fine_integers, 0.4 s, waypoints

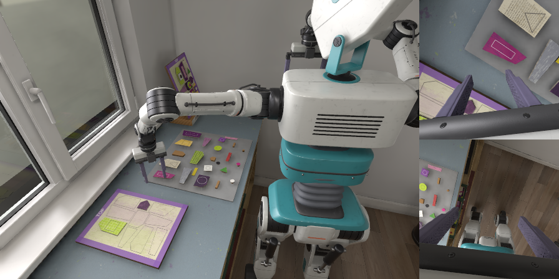R 370 40 1152, 0 0 -100, 0 -100 0, 128. L 59 659 825, -1 0 -100, 51 -86 0, 70. Base. Camera -673 280 1590, 80 14 -59, 14 -99 -4
37038,4029,115160,-31405,19,-25,12800,5896,65850,82505,-30296,-8227,103,6968,0,0,0

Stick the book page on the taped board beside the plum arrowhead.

37051,4019,115137,-31399,21,-10,12800,13472,64822,82117,-27861,-14456,43,6968,-16,4,0
